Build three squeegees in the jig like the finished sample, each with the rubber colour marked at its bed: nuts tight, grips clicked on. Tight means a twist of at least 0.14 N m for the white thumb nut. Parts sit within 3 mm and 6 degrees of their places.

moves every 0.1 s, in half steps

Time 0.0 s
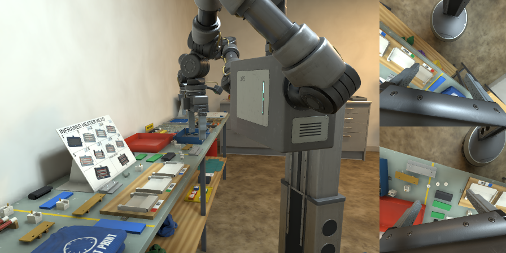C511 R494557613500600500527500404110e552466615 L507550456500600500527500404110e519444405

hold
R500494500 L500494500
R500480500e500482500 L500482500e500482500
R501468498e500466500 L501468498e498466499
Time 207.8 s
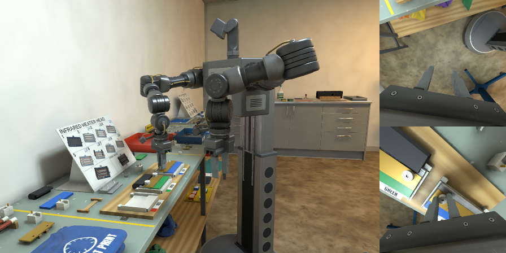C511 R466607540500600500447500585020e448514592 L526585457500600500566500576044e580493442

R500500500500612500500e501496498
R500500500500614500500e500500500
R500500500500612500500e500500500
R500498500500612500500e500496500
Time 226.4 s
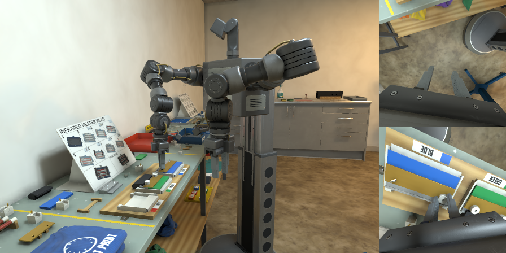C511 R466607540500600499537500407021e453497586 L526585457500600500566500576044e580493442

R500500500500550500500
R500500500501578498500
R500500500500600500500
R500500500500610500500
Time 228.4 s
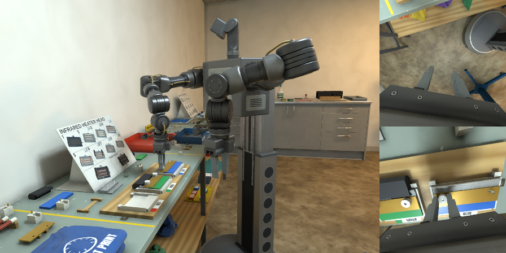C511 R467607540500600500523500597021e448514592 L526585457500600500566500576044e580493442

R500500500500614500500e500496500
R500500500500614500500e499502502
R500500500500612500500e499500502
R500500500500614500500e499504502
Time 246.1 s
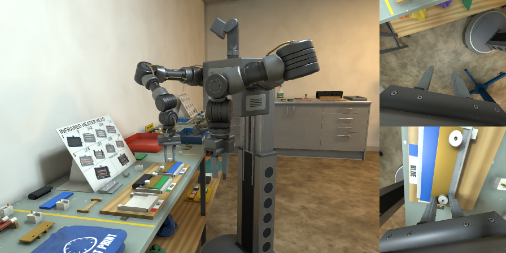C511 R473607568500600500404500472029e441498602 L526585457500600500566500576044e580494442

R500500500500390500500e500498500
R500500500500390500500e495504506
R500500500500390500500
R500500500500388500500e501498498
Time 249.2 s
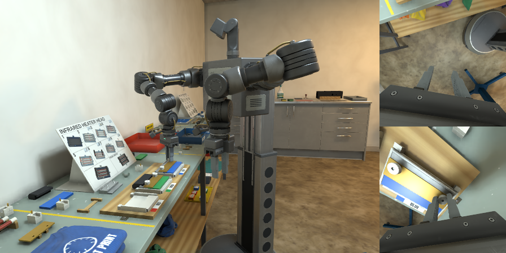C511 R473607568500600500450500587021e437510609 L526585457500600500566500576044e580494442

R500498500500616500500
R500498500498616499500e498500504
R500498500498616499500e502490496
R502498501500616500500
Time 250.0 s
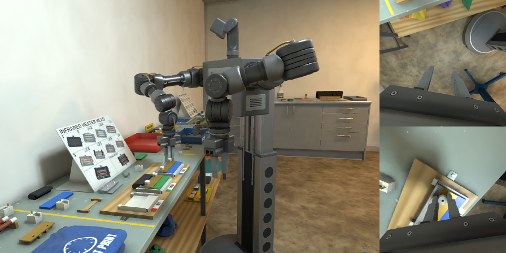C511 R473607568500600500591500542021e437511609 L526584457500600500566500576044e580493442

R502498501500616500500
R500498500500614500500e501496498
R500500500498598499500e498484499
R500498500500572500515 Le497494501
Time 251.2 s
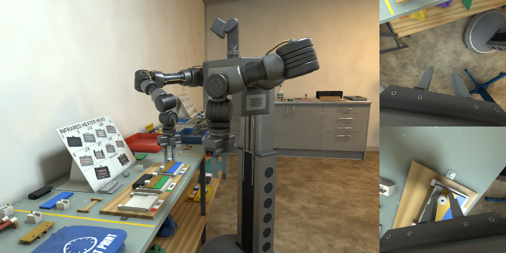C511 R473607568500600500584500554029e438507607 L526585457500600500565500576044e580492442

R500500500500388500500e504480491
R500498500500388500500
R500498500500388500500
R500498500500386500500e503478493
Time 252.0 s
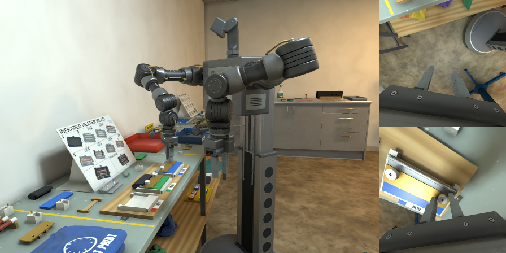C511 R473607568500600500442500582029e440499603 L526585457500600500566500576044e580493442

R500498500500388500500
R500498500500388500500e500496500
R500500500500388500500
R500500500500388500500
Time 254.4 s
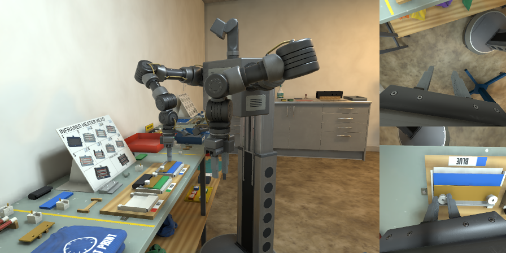C511 R473607568500600500494500400020e442496601 L526585457500600500566500576044e580493442

R500500500500606500500
R502500501500608500500
R500500500500608500500
R500500500498608499500
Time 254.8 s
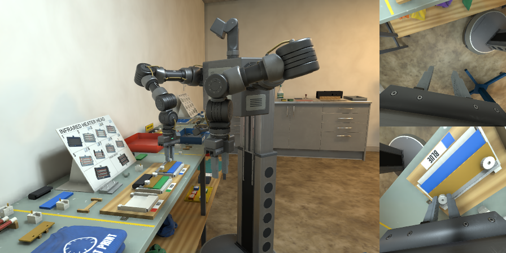C511 R473607568500600500427500432020e440500604 L526585457500600500566500576044e580493442

R502500501498608499500e492516512 Le500502500
R502500501500608500500
R502500501500608500500
R500500500500610500500
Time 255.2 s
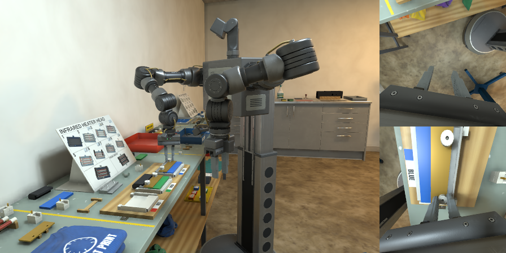C511 R473607568500600500400500503020e439503606 L526585457500600500566500576044e580493442

R500502500500608500500
R500502500500610500500e497518505
R502502501500608500500
R502502501500608500500
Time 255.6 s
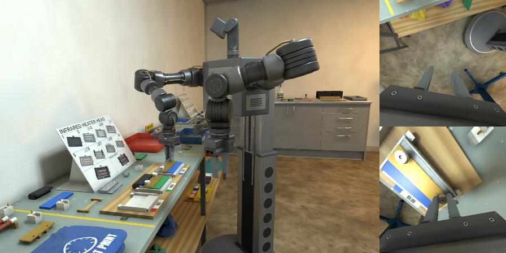C511 R473607568500600500431500572020e438507607 L526585457500600500565500576044e580493442

R502502501500608500500e497514505
R502502501498608499500
R502502501500608500500
R500502500500608500500
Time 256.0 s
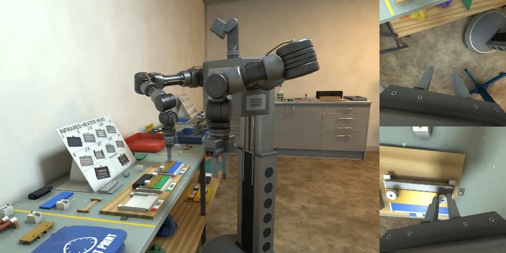C511 R473607568500600500500500600020e437511609 L526585457500600500566500576044e580493442

R500502500500608500500e497510505
R500502500500608500500e503494495
R500502500500608500500
R500502500500608500500e498506504
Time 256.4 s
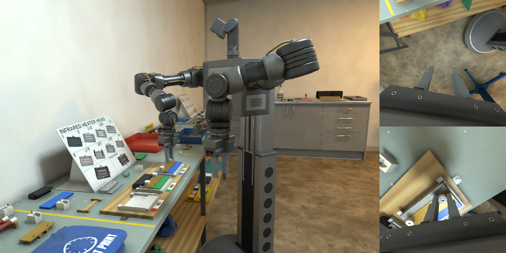C511 R473607568500600500570500572020e437511609 L526584457500600500566500576044e580493442

R500502500500610500500e499504502
R500502500500608500500e503492493
R500502500500608500500
R500502500500604500500e498506504
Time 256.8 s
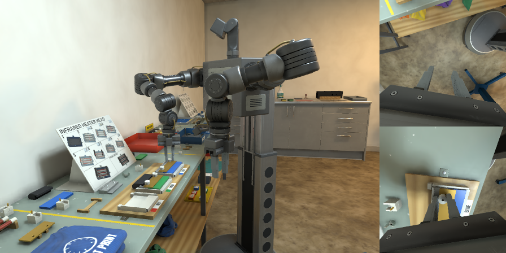C511 R473607568500600500600500502020e437511609 L526585457500600500566500576044e580493442

R500502500500592500500
R500502500500570500515
R500502500500520500509
R500502500500468500500
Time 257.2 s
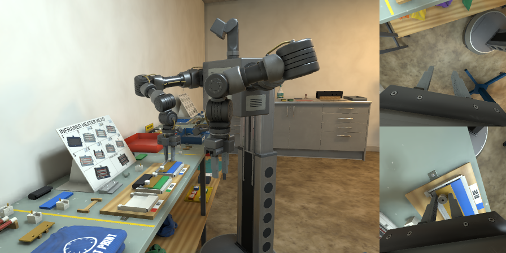C511 R473607568500600500590500457034e437513610 L526585457500600500566500576044e580493442

R500500500500424500500
R500500500500400500500e505480489
R502500501500390500500
R500498500499388502500
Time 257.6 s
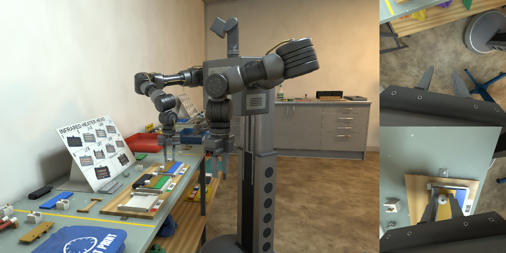C511 R473607568500600500598500520029e438510608 L526584457500600500565500576044e580492442

R499500502500388500500
R500498500500388500500
R500500500500388500500e505480489
R500500500500386500500
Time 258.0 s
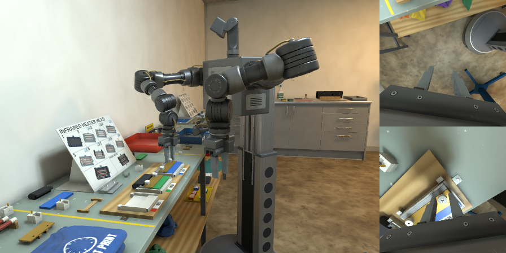C511 R473607568500600500554500584029e438507607 L526585457500600500566500576044e580493442

R500500500500388500500
R500498500500386500500e504476491
R499500502500386500500
R500500500500388500500
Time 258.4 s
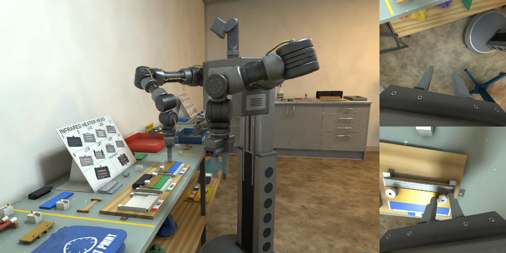C511 R473607568500600500476500597029e439502605 L526585457500600500566500576044e580493442

R502500501500388500500
R502500501500386500500e508478488
R500500500500388500500
R500498500500388500500
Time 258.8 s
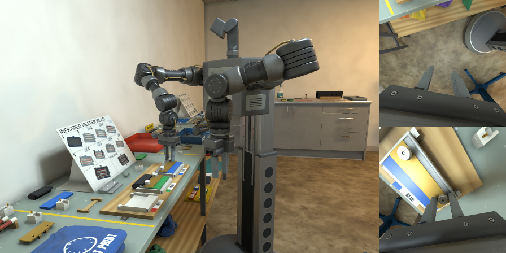C511 R473607568500600500414500551029e441499603 L526585457500600500566500576044e580493442

R500498500501386498500
R499500502500386500500e499500502
R499500502500388500500
R502500501500388500500
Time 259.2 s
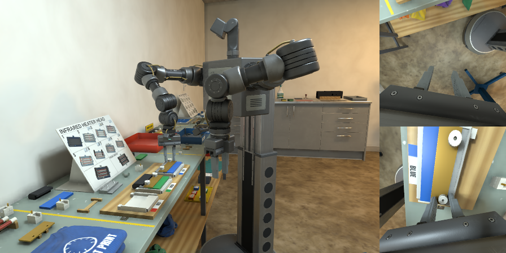C511 R473607568500600500404500473029e441497602 L526585457500600500566500576044e580493442

R500498500500388500500e499506502
R500500500500388500500
R500500500500388500500
R500500500500388500500e501498498
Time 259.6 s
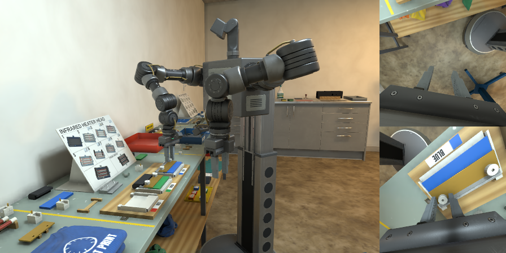C511 R473607568500600500452500412029e441497602 L526585457500600500566500576044e580493442

R500500500501386498500
R500500500500394500486
R499500502500424500500
R499500502500460500500
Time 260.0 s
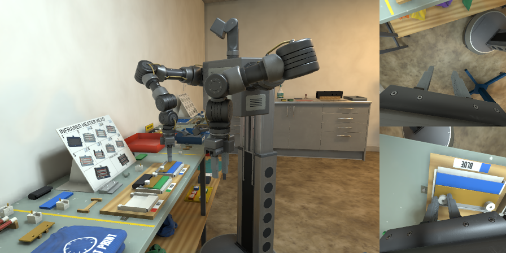C511 R473607568500600500521500402021e442496601 L526585457500600500566500576044e580493442

R499500502500484500500
hold
R500500500500500500493
R500500500500500500504
hold
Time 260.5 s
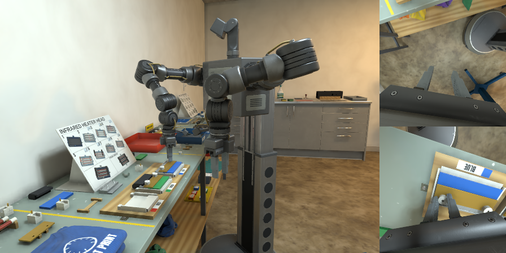C511 R473607568500600500528500404021e442495601 L526585457500600500566500576044e580493442

hold
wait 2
R500500500500524500500
R500500500500550500500
R500500500500578500500
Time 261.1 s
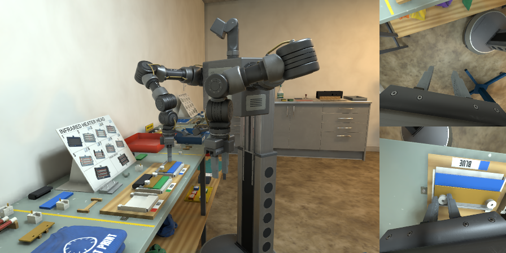C511 R473607568500600500505500400021e441496602 L526585457500600500566500576044e580493442

R500500500500596500500
R500500500500606500500
R499500502500608500500
R501500503500610500500
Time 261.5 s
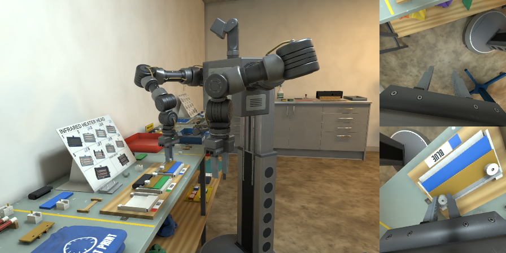C511 R473607568500600500435500424021e440501604 L526585457500600500566500576044e580493442

R502500501500610500500
R502500501500608500500e494516508
R502500501500610500500
R499500502500608500500
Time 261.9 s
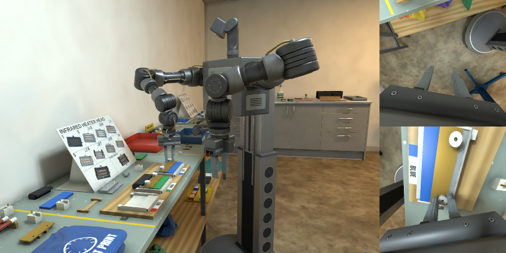C511 R473607568500600500400500491021e438505606 L526585457500600500565500576044e580493442

R501500503500610500500
R501500503500610500500e497514505
R502500501500610500500
R502500501500610500500
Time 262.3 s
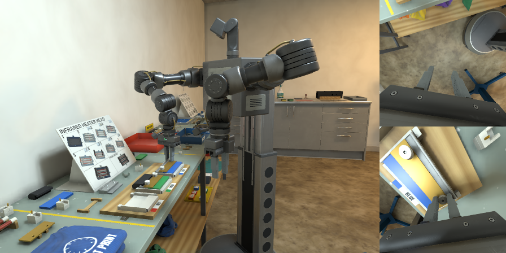C511 R473607568500600500423500564021e438508608 L526585457500600500566500576044e580493442

R502500501500610500500
R502500501498610499500
R502500501498608499500e500514504
R502500501500610500500
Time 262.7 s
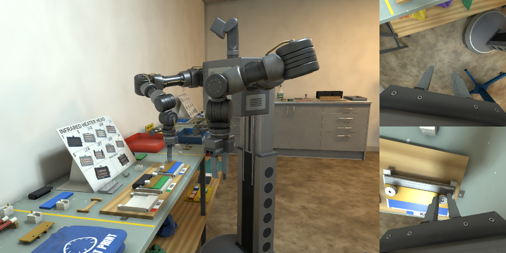C511 R473607568500600500490500600021e437512609 L526584457500600500566500576044e580493442

R502500501500608500500e503496495
R502500501500608500500e503494495
R502500501500610500500
R503500499500608500500e499508502
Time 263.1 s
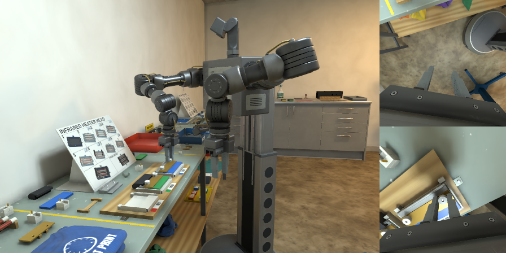C511 R473607568499600500563500578021e437512609 L526585457500600500566500576044e580492442

R503502499498608499500e499490497
R503500499500610500500
R501500498500610500500
R501502498500608500500e500516504
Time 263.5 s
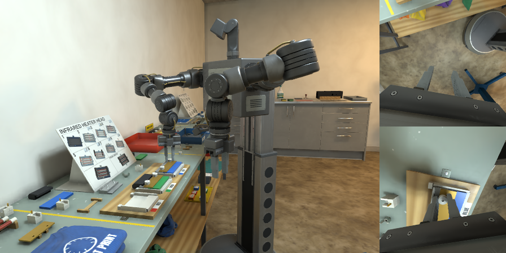C511 R473607568500600501599500511021e437513609 L526585457500600500566500576044e580493442

R500502500498608499500e501490498
R500502500500592500500
R500500500500570500515
R500500500500520500508
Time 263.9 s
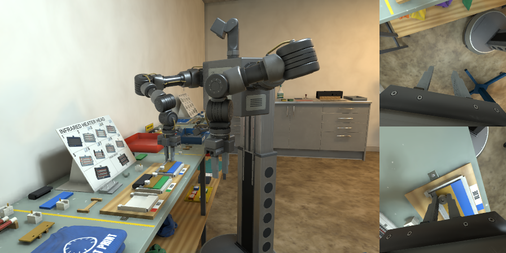C511 R473607568500600500589500455023e437512609 L526585457500600500565500576044e580493442

R500500500500468500500e503494495
R500500500500426500500
R500500500500402500500e501478494
R500500500500390500500
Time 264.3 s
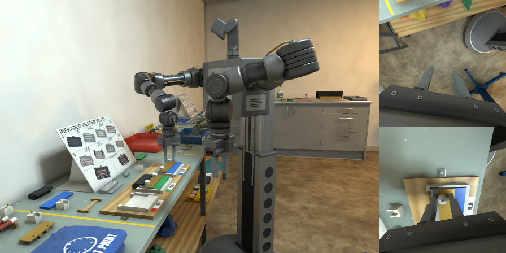C511 R473608568500600500600500508029e438510608 L526585457500600500566500576044e580493442

R499500502500390500500
R500498500500390500500e503480493 Le501500498
R499500502500390500500
R500500500500390500500
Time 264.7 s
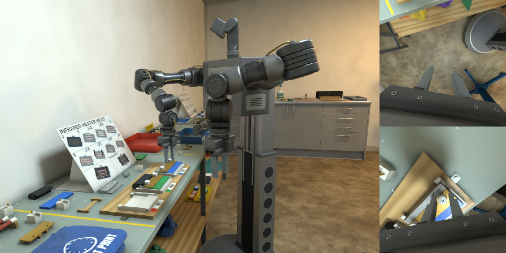C511 R473608568500600500565500576029e438506606 L526585457500600500565500576044e580493442

R500500500500390500500e504480491
R500498500500390500500 Le499494502
R500500500500392500500
R502500501500390500500
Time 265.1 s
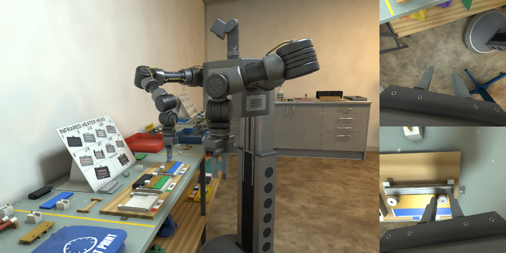C511 R473608568500600500492500600029e439502605 L526585457500600500566500576044e580493442

R502500501500388500500e508478488
R499500502500388500500
R500498500500388500500
R500498500500390500500
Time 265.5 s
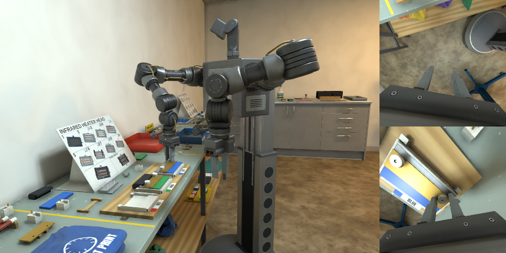C511 R473607568500600500423500564029e441499602 L526585457500600500566500576044e580493442

R500500500500390500500e501496498
R500500500500390500500
R500500500500388500500
R500500500500390500500e495504506
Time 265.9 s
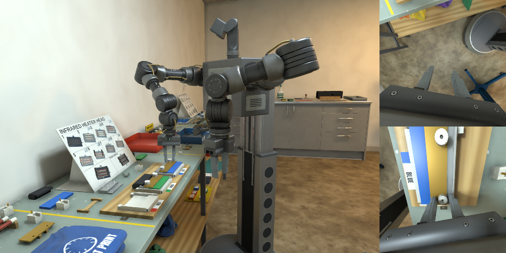C511 R473607568500600500400500491029e442497601 L526585457500600500566500576044e580493442

R500500500501390498500
R499500502501390498500
R499500502500390500500e500500500
R502500501500390500500e495508506
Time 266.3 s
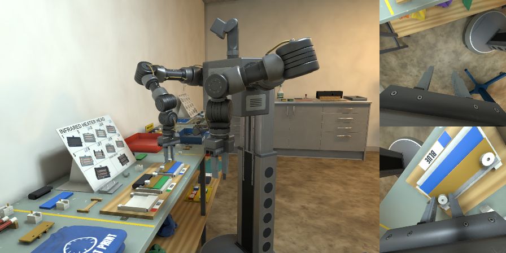C511 R473608568500600500436500423029e441497602 L526585457500600500566500576044e580493442

R502500501500390500500
R500500500500388500500e501498498
R500500500500390500500e500504500
R500500500500390500500
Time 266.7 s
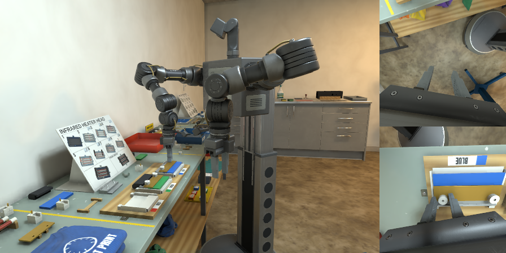C511 R473608568500600500509500400029e441498602 L526585457500600500565500576044e580493442

R499500502500394500479
R500498500500426500500
R500498500500460500500
hold
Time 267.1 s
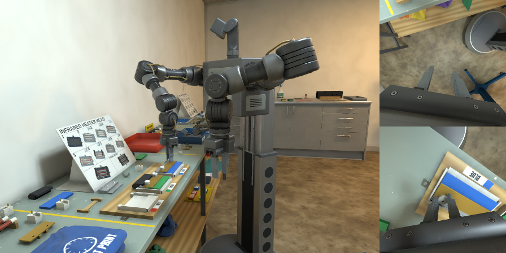C511 R473608568500600500552500415021e442496601 L526585457500600500566500576044e580493442

R500500500500496500500
hold
hold
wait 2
R500500500500524500500
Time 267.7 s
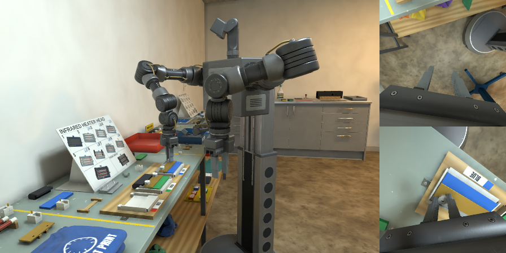C511 R473608568500600500553500415021e442496601 L526585457500600500566500576044e580493442

R500500500500550500500
R500500500500580500500
R500500500500602500500
R500500500500614500500e493518510
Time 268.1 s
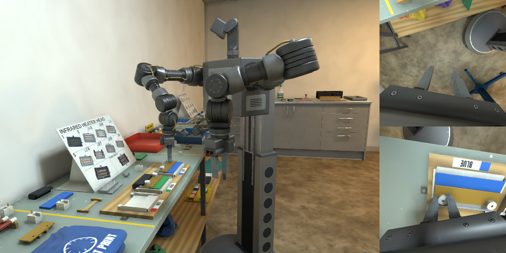C511 R473608568500600500504500400021e440499603 L526585457500600500566500576044e580493442

R500498500500616500500
R500498500500618500500
R500498500500616500500
R502500501500616500500e493516510
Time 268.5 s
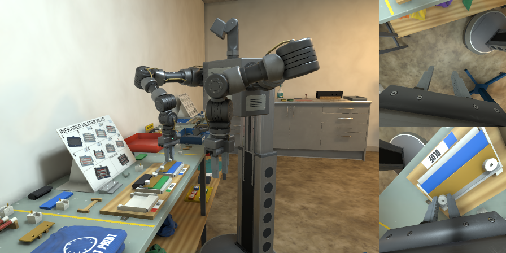C511 R473608568500600500429501430021e439503605 L526585457500600500566500576044e580493442

R502500501498614499500
R499498502500618500500
R500498500500618500500
R500498500500616500500
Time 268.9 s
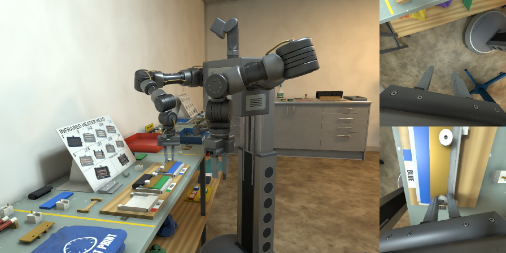C511 R473608568500600500400500505021e438507607 L526585457500600500565500576044e580492442

R502500501499616502500e497514505
R502498501499616502500
R502498501500616500500
R500498500498616499500
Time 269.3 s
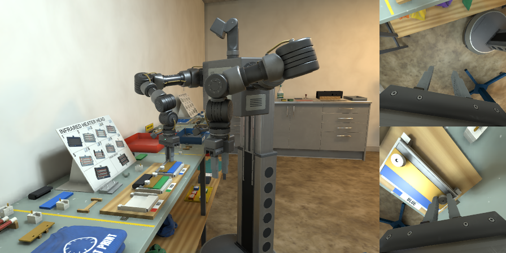C511 R473608568500600500436500577021e437511609 L526585457500600500566500576044e580492442

R500500500498616499500e496512509
R502498501500618500500e503496495
R502498501500616500500e503490493
R502498501500616500500
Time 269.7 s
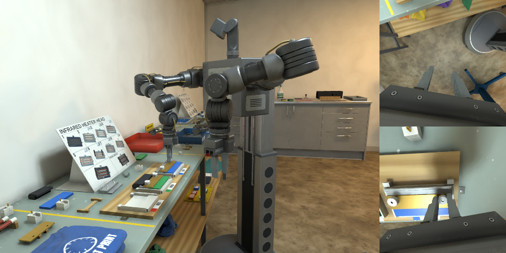C511 R473608568500600500514500599021e437512609 L526584457500600500566500576044e580493442

R502498501500616500500e497508505
R502498501500616500500e503496495
R500498500500614500500e502494496
R500498500500616500500
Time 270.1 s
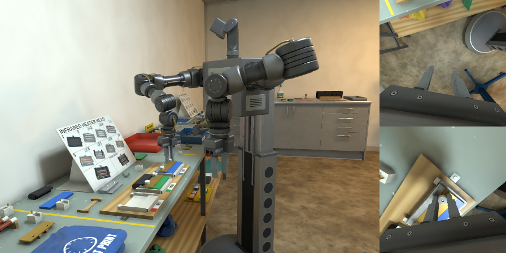C511 R473608568499600500582500557021e437512609 L526584457500600500566500576044e580492442

R500498500500612500500e500500500
R502500501498588499500e499484497
R500500500498558499500
R500498500500532500500
